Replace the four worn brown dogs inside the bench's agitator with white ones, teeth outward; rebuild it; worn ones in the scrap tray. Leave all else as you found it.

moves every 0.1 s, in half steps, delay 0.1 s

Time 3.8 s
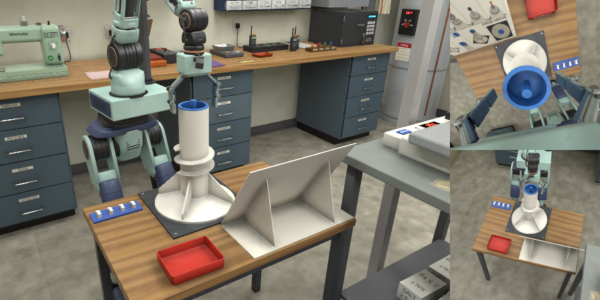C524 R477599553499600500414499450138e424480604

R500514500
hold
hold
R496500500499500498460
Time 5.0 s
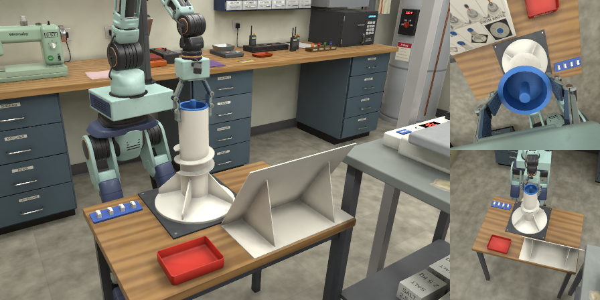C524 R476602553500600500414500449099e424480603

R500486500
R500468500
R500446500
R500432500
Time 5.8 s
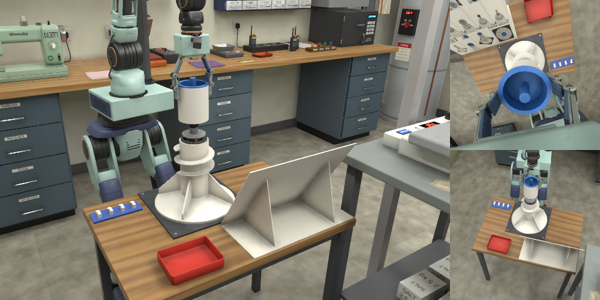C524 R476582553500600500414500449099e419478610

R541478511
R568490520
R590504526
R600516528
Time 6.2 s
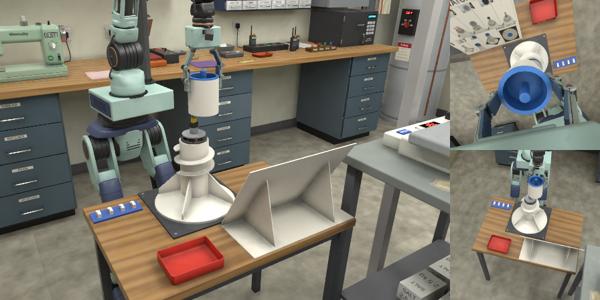C524 R487578556499600500414499449099e421479609

R600530528
R597544527
R590556526
R583566523
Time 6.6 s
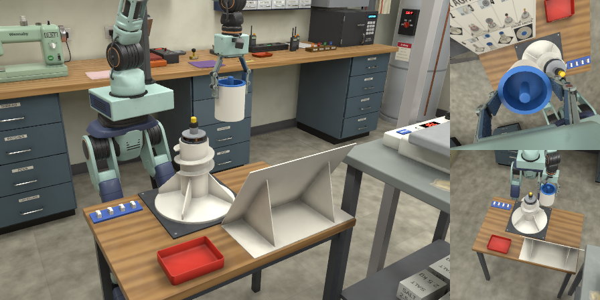C524 R508586563499600500414499449099e434483601

R576576521
R566582519
R555590514
R548596513
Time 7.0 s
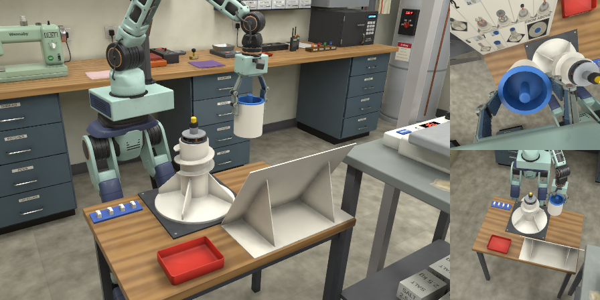C524 R524603568499600500414499449099e449492596

R541600511
R533600508
R526604507
R521606504
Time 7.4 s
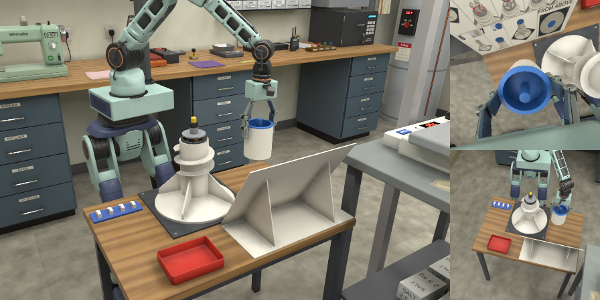C524 R533626570499600500414499450099e463503592

R516606502
R512608502
R507602501
R503592501499500498500
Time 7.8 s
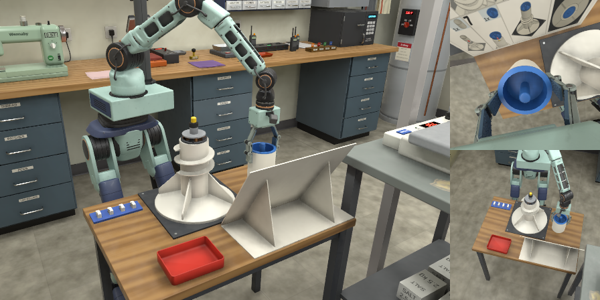C524 R536649571499600500414499450099e474516588

R501566497
R499544498
R500526500
R498518501
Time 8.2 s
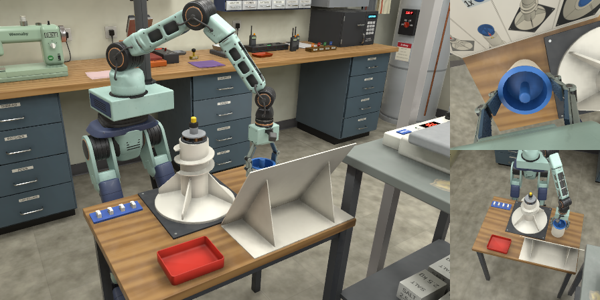C524 R537663571500600500414500450099e480526587

hold
R500502500
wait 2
R500502500500500500526
R500500500
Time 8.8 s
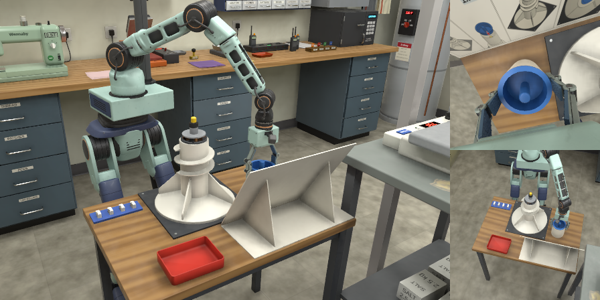C524 R537664571500600500414500450099e481528587

hold
hold
hold
hold
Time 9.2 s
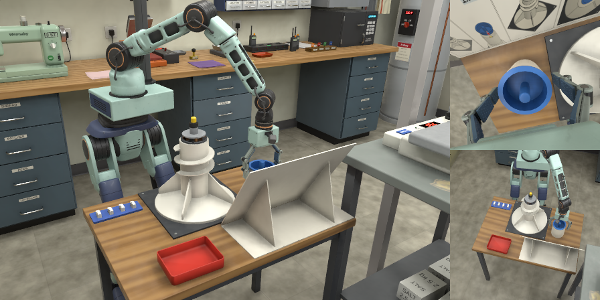C524 R537664571500600500414500450125e481528587

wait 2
R500490500
R500476500
R500456500
R498440501
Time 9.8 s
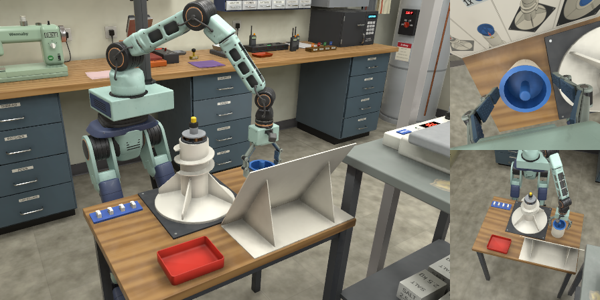C524 R537662571500600500414500450125e480526587

R500432500
R500436500
R500452500
R500472500
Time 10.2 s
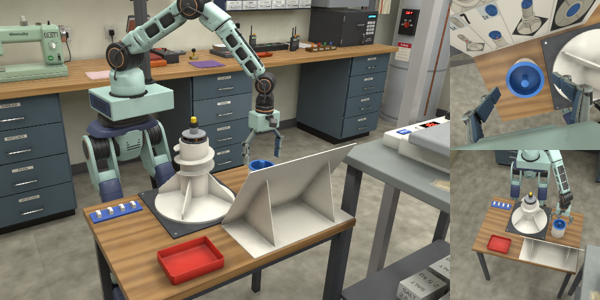C524 R537648571500600500414500450125e475517589

R500488500
R500496500
hold
hold
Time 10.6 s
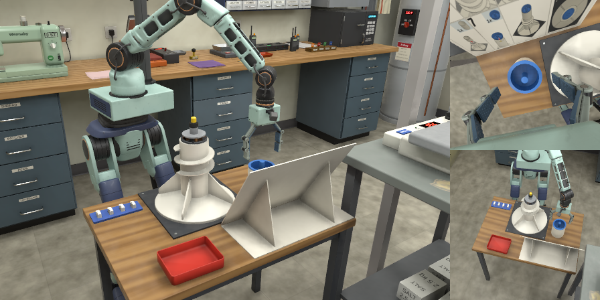C524 R536644571500600500414500450125e474515589

R500486500500500500460
R499466498500502500460
R492440497500514500460e473466502
R483422496500526500460e461452509
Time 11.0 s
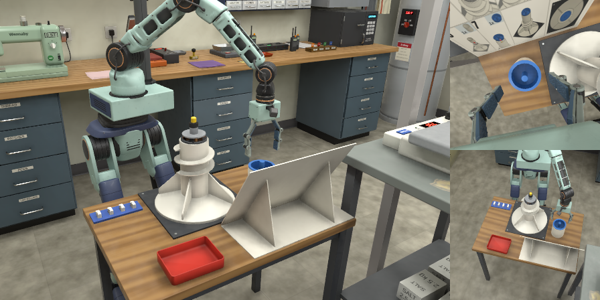C524 R536639571500600500413500451107e472513590

R470414491500532500460e454444519
R456412488500536500460
R444420484502536499468
R436424481503538501500
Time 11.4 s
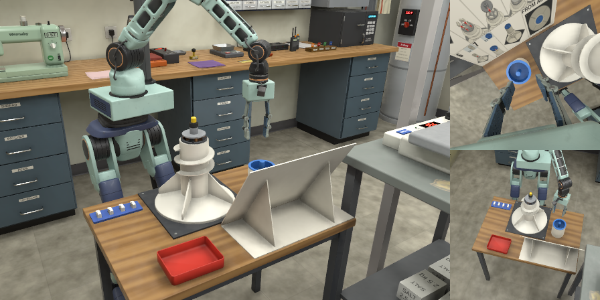C524 R529621569501600499403501474050e462501593

R426432478501538502500
R420440479501538502500
R416448478501538502500
R414454474501538502500
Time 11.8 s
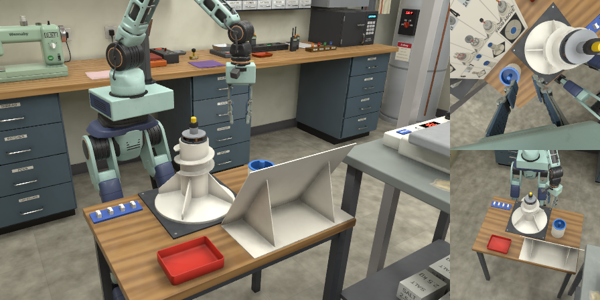C524 R512606564501600500400501503040e448490598

R411460473501538502500
R410466474501538502500
R408472475501536502500
R407478473501536502500
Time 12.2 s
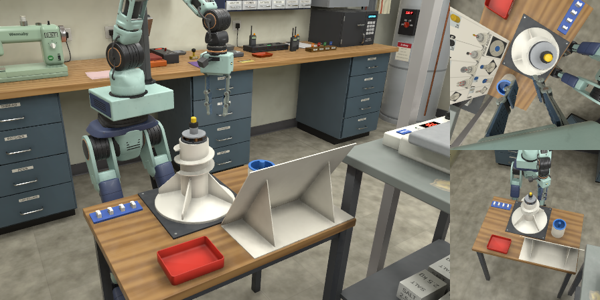C524 R493598558501600500405501531040e434483603

R417490476501530502500
R436502481500520500500
R463516489498510501500
R486528497
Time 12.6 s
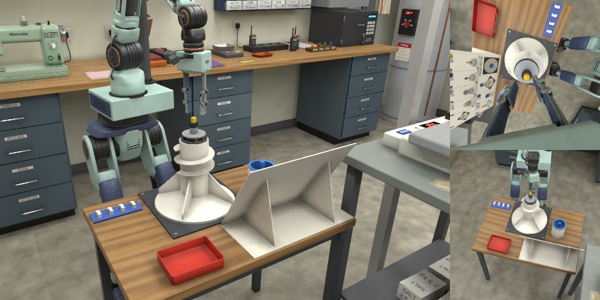C524 R477596553501600500413501549040e425480607

R497532499501500502500
R500528500
R500516500
hold
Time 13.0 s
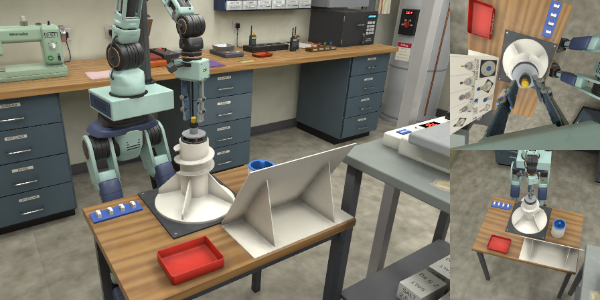C524 R476603553500600500413500550040e427480605

hold
hold
R500500500500500500460
hold
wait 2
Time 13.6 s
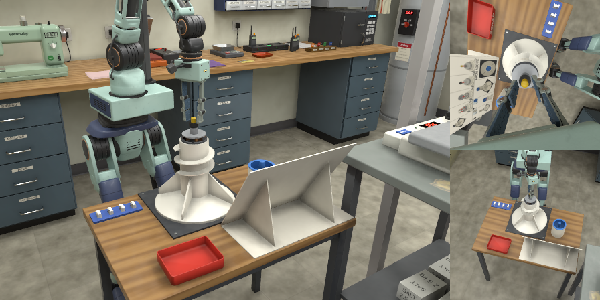C524 R476603553500600500413500550032e427480605

hold
R500500500
hold
hold
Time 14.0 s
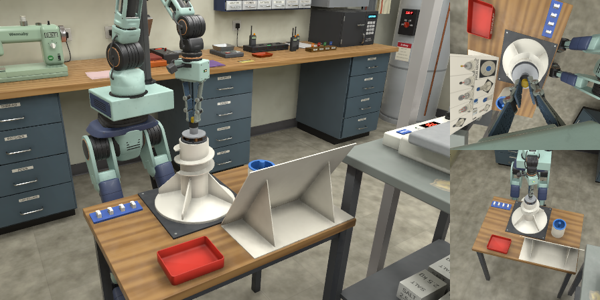C524 R476603553500600500413500550017e427480605

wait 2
R500492500
R500486500
R500478500
R500470500
